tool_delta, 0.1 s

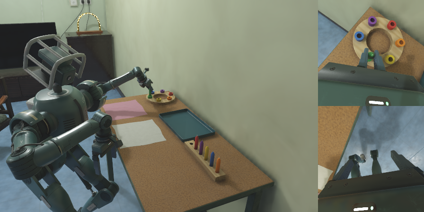R -217 685 859, 0 100 0, -39 0 -92, 110. L -57 715 1795, 43 79 45, 72 0 -70, 17. Base. Camera 1613, 0 43 90, 100 -1 0

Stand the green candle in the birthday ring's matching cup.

R500500500 L500500500500500500521 B500500500
